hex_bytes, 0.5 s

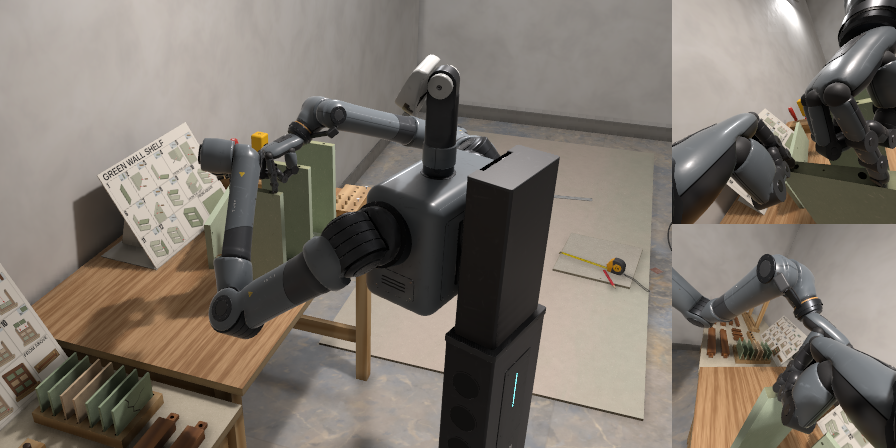R -162 779 1593, -16 93 -33, -85 -30 -44, 0, tips 24 44 81, 23 45 123, 6 44 75, -13 41 67. L -257 778 1624, 12 93 35, 28 31 -91, 0, tips 23 -43 81, 23 -47 124, 6 -44 75, -13 -40 67. Base. Camera 1092, -1 48 88, 100 1 0

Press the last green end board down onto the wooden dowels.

80E7ED81F800800800FFF80080080080180F80580080080080080080080081784F800800800FFF800800800800800800800800800800800800800800800
